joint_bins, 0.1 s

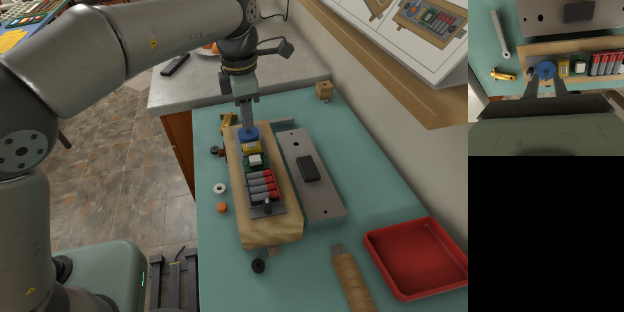R joints -5 24 43 83 -17 79 49, 466 304 150, 0 0 -100, 0 -100 0, 29. Torso joints 408. Camera 423 -174 524, 0 70 -71, 98 -13 -13

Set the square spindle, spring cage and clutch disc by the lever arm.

128 129 127 131 127 124 129 68 128
